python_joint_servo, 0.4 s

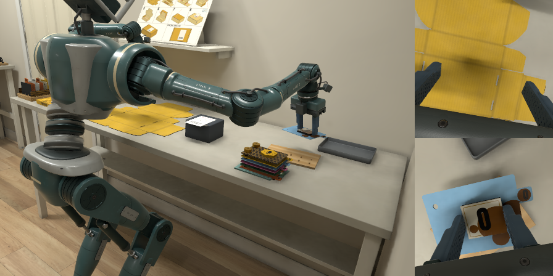R joints 55 69 -35 70 68 -91 8, 496 -586 908, 24 -7 -97, -27 -96 0, 51. L joints 109 45 -87 128 -92 92 -96, 400 139 1006, 38 1 -92, 3 -100 0, 110. Torso joints 316. Base. Camera -566 -916 1251, 76 55 -35, 60 -80 5
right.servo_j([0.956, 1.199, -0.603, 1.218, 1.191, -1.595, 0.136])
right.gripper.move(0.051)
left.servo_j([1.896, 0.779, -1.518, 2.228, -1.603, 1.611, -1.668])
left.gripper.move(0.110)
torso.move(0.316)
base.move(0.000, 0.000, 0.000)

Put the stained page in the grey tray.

right.servo_j([0.956, 1.199, -0.603, 1.217, 1.191, -1.595, 0.135])
right.gripper.move(0.042)
left.servo_j([1.896, 0.777, -1.518, 2.227, -1.603, 1.612, -1.667])
base.move(-0.004, -0.016, 0.017)
